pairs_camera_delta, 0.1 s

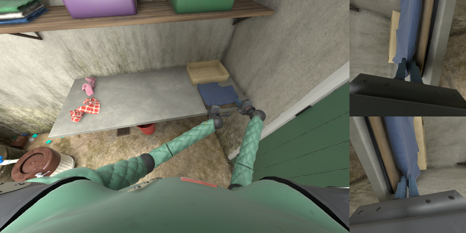R 493 -123 930, -26 -59 77, -9 -78 -62, 7. L 294 -88 908, 14 -61 78, -4 78 62, 12. Base. Head 0 55. Camera 1571, 0 -57 -82

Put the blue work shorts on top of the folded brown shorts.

R: position x=+0 y=+6 z=+0 rotation rx=+1.5 ry=-0.2 rz=+0.7 grip=-6 | L: position x=+0 y=+5 z=-1 rotation rx=+0.9 ry=-0.6 rz=-0.8 grip=-4 | base forward=+0 left=+0 turn_left=+0.0 | head pan=+0.2 tilt=+0.0
